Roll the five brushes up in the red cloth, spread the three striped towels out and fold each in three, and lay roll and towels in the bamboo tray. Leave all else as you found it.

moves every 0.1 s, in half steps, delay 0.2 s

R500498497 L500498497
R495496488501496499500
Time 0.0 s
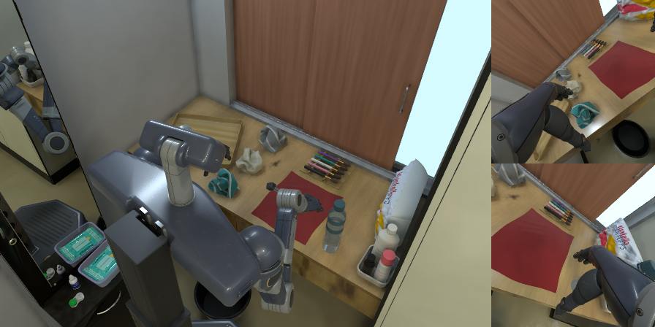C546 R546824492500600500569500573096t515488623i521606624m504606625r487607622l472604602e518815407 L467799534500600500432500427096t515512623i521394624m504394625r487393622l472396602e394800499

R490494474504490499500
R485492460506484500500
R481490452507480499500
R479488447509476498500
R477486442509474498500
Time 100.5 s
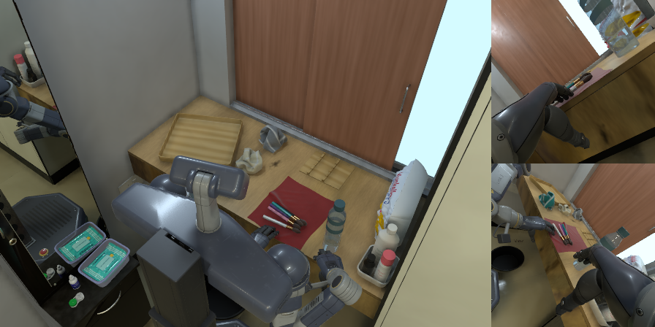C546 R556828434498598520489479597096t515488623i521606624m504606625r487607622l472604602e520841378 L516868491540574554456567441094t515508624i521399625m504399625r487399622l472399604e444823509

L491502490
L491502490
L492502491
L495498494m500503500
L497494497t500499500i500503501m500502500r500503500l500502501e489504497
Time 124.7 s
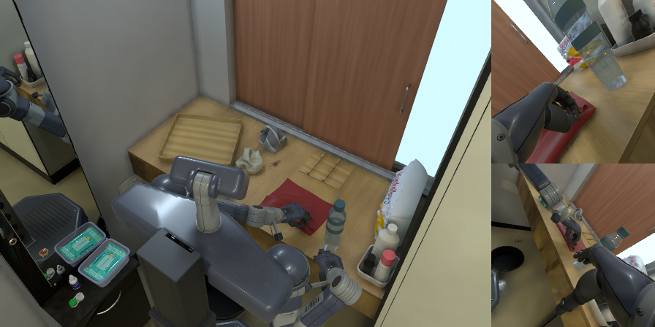C546 R556828434498598520489479597096t515488623i521606624m504606625r487607622l472604602e520841378 L549853504541590517418544465000t516454620i520443624m504444623r487444622l472442610e432821512

Lt501491497
Li500509497
Li500510497r500501500l500501500
Lt501491496m500503500
Lt501490496r500501500l500501500
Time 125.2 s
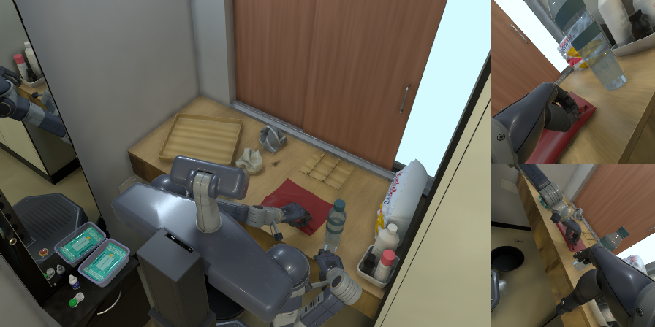C546 R556828434498598520489479597096t515488623i521606624m504606625r487607622l472604602e520841378 L549853504541590517418544465000t516453621i521443625m504445623r487447622l472445610e432821512

L500498500i499511496r500501500l500501500
L501492501498504504500i499512496m500503499r500502500l500502500
L503484503498508507500t501490496
L507480505495508510500
L514480504495508513500t502489495
L519482507496510514500i500513495m501503498r500501500
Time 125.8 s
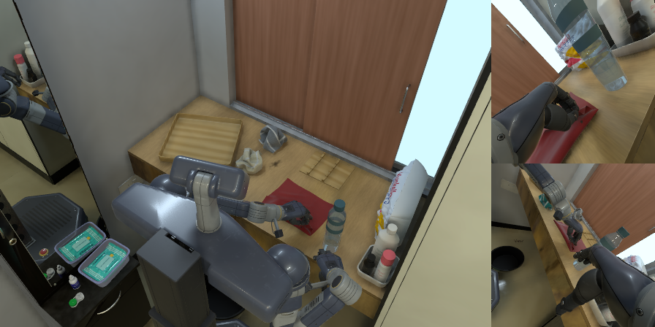C546 R556828434498598520489479597096t515488623i521606624m504606625r487607622l472604602e520841378 L550851505538591515415541467000t516453621i520443626m504446624r487449622l472447610e433818515

L522484507495510515500
L515488505
L504494502
L497498500500500500500m500504499
hold
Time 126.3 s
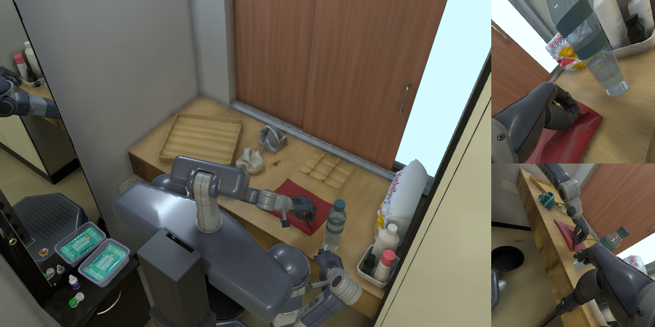C546 R556828434498598520489479597096t515488623i521606624m504606625r487607622l472604602e520841378 L554848506529595509409530472000t516453621i522444625m504446624r487450622l472447610e442805524

hold
Ll500501500
Lt502489495
hold
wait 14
L511500506498504510500
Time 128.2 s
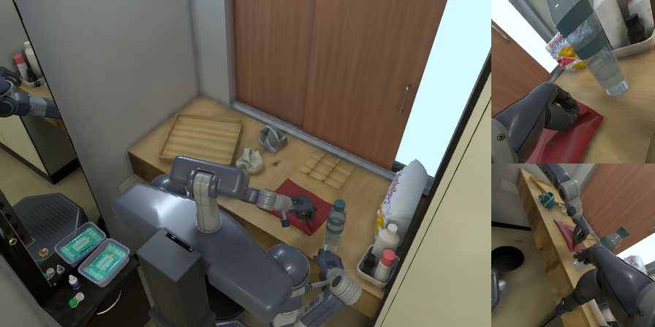C546 R556828434498598520489479597096t515488623i521606624m504606625r487607622l472604602e520841378 L554847506529595509409530472000t515453621i522444625m504447624r487450622l472448610e442805524

L525500513495508518500
L530502516495508518500
L530504516496508517500e548448511
L528508516496510517500
L523512517496510517500
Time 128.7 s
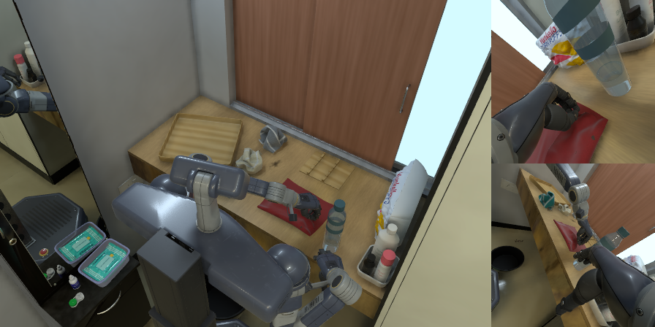C546 R556828434498598520489479597096t515488623i521606624m504606625r487607622l472604602e520841378 L560849509516599504404516477000t515453621i522445625m504446624r487450622l472448610e453793528

L522518515496508514500
L521520514498508513500
L516520512498506513500
L512518511498504510500
L507510505
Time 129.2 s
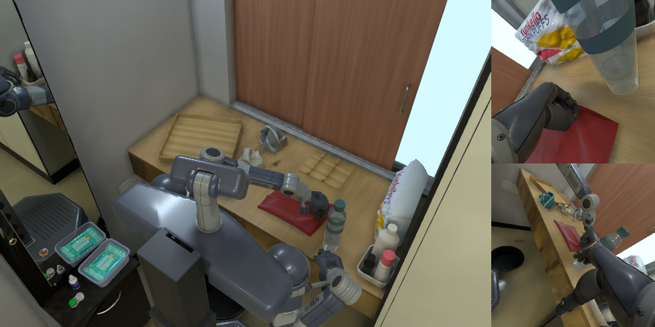C546 R556828434498598520489479597096t515488623i521606624m504606625r487607622l472604602e520841378 L566854513501600500401501484000t515453621i522445625m504446624r487450622l472448610e464788526

L500502500500502500500
hold
hold
hold
L499500499
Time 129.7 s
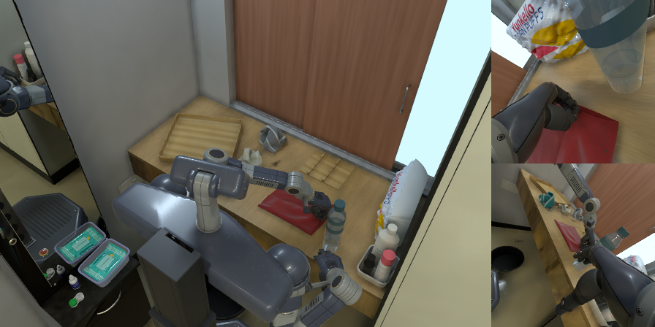C546 R556828434498598520489479597096t515488623i521606624m504606625r487607622l472604602e520841378 L567855514499600500401499486000t515453621i522445625m504446624r487450622l472448610e465789525

Lt501495498i499507497m500501499r500498500l500498500
Lt500505501i499501499m500497500r500494500l500495500
Lt500512503i499497500m500495501r500493500l500492500
Lt500514504i499496500m500495501r500492500
Lt500513504m500496501r500495500l501495500
Lt500508501i500495500m500495500r500494500l501494500
L499498501i500496500m500496500r500495500l500494500
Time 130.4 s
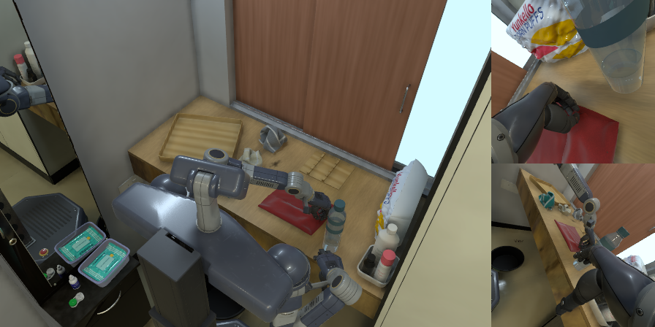C546 R556828434498598520489479597096t515488623i521606624m504606625r487607622l472604602e520841378 L567855514499600500401499486008t515464624i521442625m504441625r487442622l472440609e465789525

L500498503t500501499r500497500l500496500
L501492504t500504500i500495500m500496500r500496500l500495500
L504486504t500503500
L504478507r500497500e506484503
L500472506500498500500t500504500i500497500m500496500r500496500l500497500
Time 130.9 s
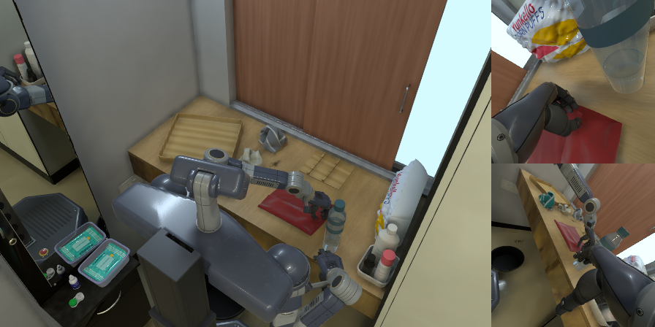C546 R556828434498598520489479597096t515488623i521606624m504606625r487607622l472604602e520841378 L567854515500600500401500486020t515471624i521435625m504436625r487435622l473433610e466788525

L483474505503486497500t500507500i500493500m500493500r500493500l500493500
L464482505503476494500t500504500i500497500m500496500r500496500l500497500
L456488508503470494500t500508500i500492500m500492500r500492500l500492500
L454488506503470494500t500504500i500497500m500497500r500497500l500497500
L456488505502470496500t500509500i500491500m500491500r500491500l500491500e468498510
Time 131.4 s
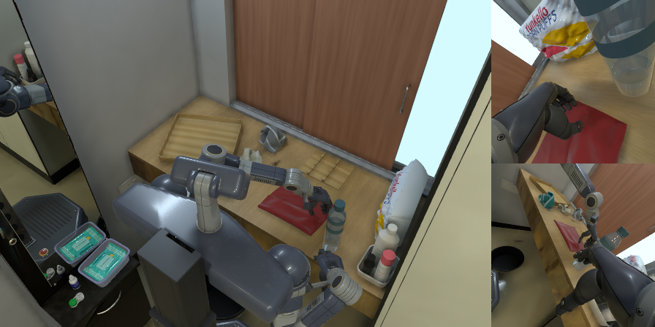C546 R556828434498598521489479597096t515488623i521606624m504606625r487607622l472604602e520841378 L563849517502600502404502474033t515477624i521429625m504429625r487428622l473426610e460785528

L459488505502470496500t500503500i500497500m500497500r500498500l500498500e474500507
L459486505503470494500t500509500i500491500m500491500r500491500l500492500e476502506
L456488505503470494500t500503500i500498500m500498500r500497500l500498499
L456488505503470494500t500509500i500491500m500491500r500491500l501493500
L456488505503470494500t500503500i500498500m500498500r500498500l500497499
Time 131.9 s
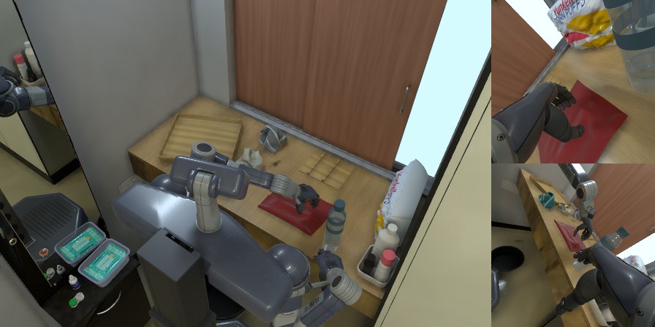C546 R556828434498598520489479597096t515488623i521606624m504606625r487607622l472604602e520841378 L552845519506600505416508447053t515487624i521419625m504419625r487419622l472416610e452786530

L459486505503470494500t501510500i500491500m500491500r500491500l500493499
L462488505503472497500l500495498
L476492503501484499500
Lt500502500
hold
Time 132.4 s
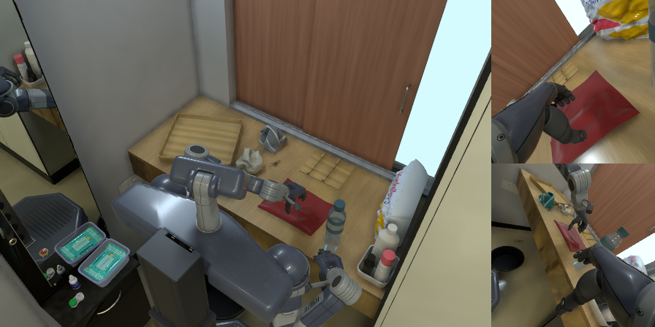C546 R556828434498598520489479597096t515488623i521606624m504606625r487607622l472604602e520841378 L541843521509599510432514428071t515496625i521410625m504410625r487410622l473411609e447789530

L499500499
L499500499500498500500t500504500i500496500m500496500r500496500l499493497
L497506500497496503500t500512499i500491501m500487500r500490500l500490496
L499514501496496504500t500513498i500490500m500486500r500487500l499486494e510498499
L500518503494496505500r500490500
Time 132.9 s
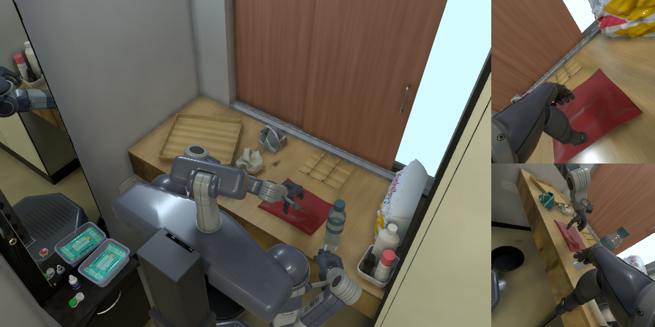C546 R556828434498598520489479597096t515488623i521606624m504606625r487607622l472604602e520841378 L540843521508599509435512425084t515503625i521404626m504404626r487404622l473406607e447789530

L498516504494494505500t500504499i500495498
L497516503494494505500
L499518501494494505500
L499516501494494505500
L499516501496494504500
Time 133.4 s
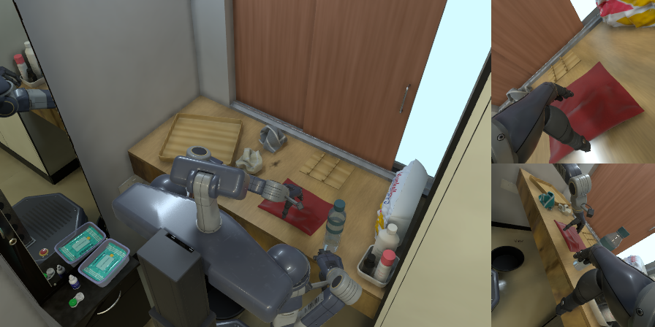C546 R556828434498598520489479597096t515488623i521606624m504606625r487607622l472604602e520841378 L540848522503600504438505422096t515512623i521399626m504394625r487394622l472396602e449790530

L499520501
L497522500
L497520500500500500500
L499520499
L499516499e503502497
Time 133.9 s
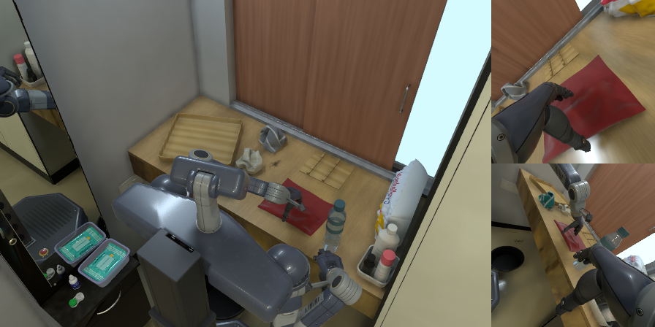C546 R556828434498598520489479597096t515488623i521606624m504606625r487607622l472604602e520841378 L540854522501600502440502420096t515512623i521399626m504394625r487394622l472395602e450793528

L499512499
L499510499
L499510499t500498501i500498499m500502500r500502500l500502501
L497504497
Lt500496502i500499500m500504500r500503500l500502502
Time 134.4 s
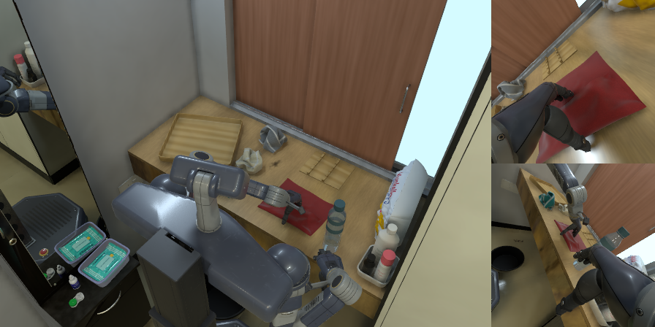C546 R556828434498598520489479597096t515488623i521606624m504606625r487607622l472604602e519841379 L540858522501600502440502420096t515512623i521399626m504394625r487394622l472396602e451795528

L496498496t500493502m501500500r500505500l500504502
L496500496t500489502i500499500m501500500
L496500496t500497501i500502500m500504500
L496498496t500499499i500502500r500504500l499500500
L496498496t500501499m500505500l499499500
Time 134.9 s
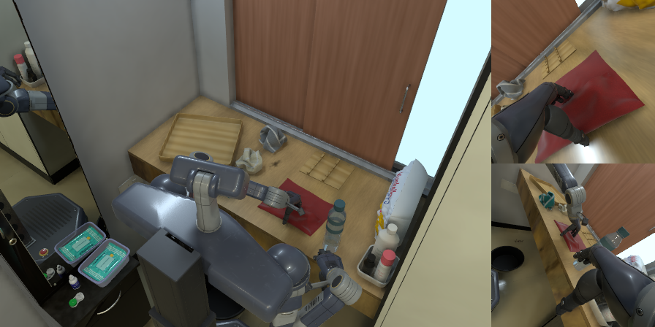C546 R556828434498598520489479597096t515488623i521606624m504606625r487607622l472604602e519841379 L540858521501600502440502420089t515502626i521400626m504397625r487400622l473404606e450795527

L496500496t500499499i500501498m500505500r500504500l499500500
L494500497t500497499i500502498m500505500r500503500
L494498497t500499500i500496499m500501500r500501500
L496498496t500492501i500497500m500503500r500503500l501502501
L496500496t500494500i500503499m500505500r500504500l501505502
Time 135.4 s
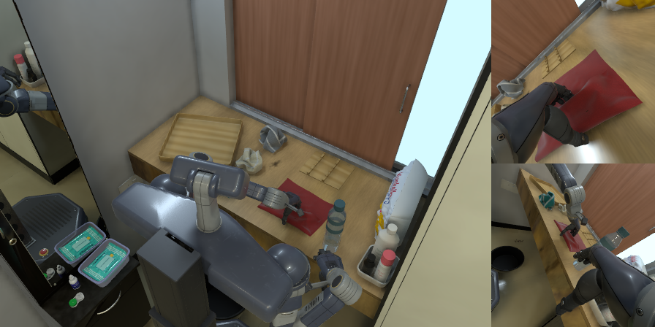C546 R556828434498598520489479597096t515488623i521606624m504606625r487607622l472604602e519841379 L539858520501600502440502420081t515501624i521405626m504405625r487405622l472404607e450795527

L496500496t500496500i500509499m500505500
L496498496t500498499i500508499m500505500r500504500
L497498494t500497500m500505500r500504500l500503501
L496498496t500498500i500502500m500501500r500506500l500504501
L496498496t500491501i500505501m500502500r500505500l500504500
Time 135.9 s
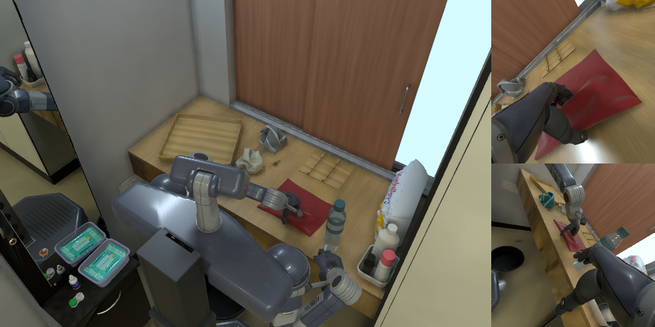C546 R556828434498598520489479597096t515488623i521606624m504606625r487607622l472604602e519841379 L538858519501600502440502420071t515496624i521410625m504410625r487410622l473410609e449796527

Lt500485500i500508501m500504500
L499500499t500483500
Lt500487499i500507500m500504500r500503500l500501500
Lt500492499i500507499m500506499r500506500l500505500
Lt500495499i500506499r500506500l500506500
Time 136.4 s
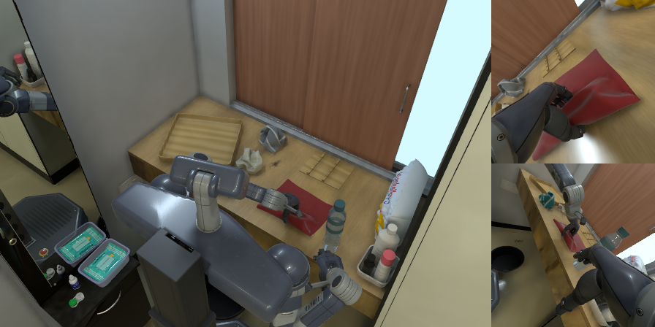C546 R556828434498598520489479597096t515488623i521606624m504606625r487607622l472604602e519841379 L538858519501600502440502420055t515485625i521416626m504414625r487415622l473414609e449796527

Lt500497500m500504500r500506500l500505500
L500500500t500497500l500503500
Lt500498500i500503500r500504500
Ll500502500
Lt500498500i500502500
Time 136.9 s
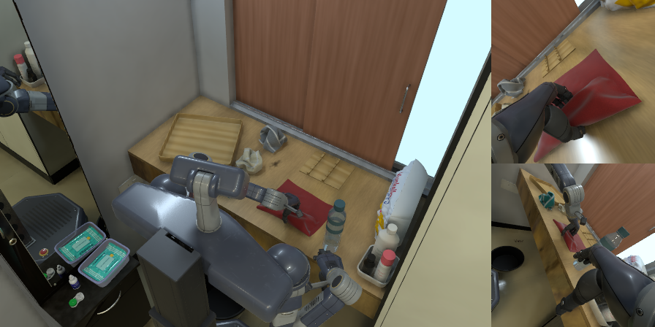C546 R556828434498598520489479597096t515488623i521606624m504606625r487607622l472604602e519841379 L538858519501600502440502420054t515487625i521418625m504418625r487420622l473421609e449796527

Li500501500
Lt500498500r500503499
hold
hold
Lt500498500
hold
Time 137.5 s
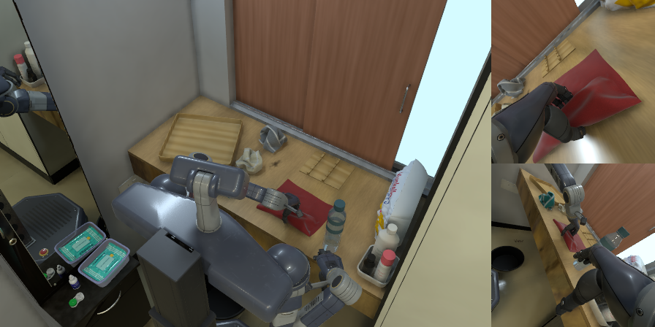C546 R556828434498598520489479597096t515488623i521606624m504606625r487607622l472604602e519841379 L538858519501600502440502420055t515488625i521419625m504419625r487422622l473422609e449796527

hold
hold
hold
hold
hold
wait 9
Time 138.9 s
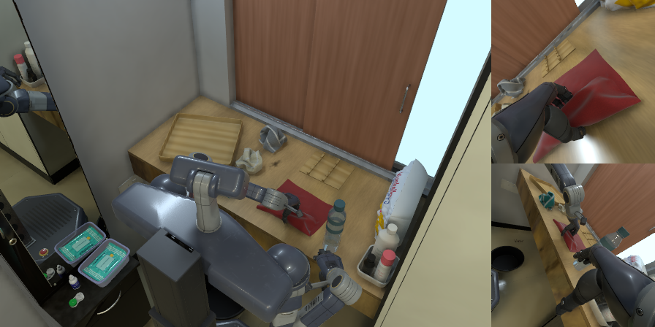C546 R556828434498598520489479597096t515488623i521606624m504606625r487607622l472604602e519841379 L538858519501600502440502420055t515488625i521419625m504419625r487422621l473422609e449796527

hold
hold
hold
hold
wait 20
L497500497t500494500i500503500m500501500
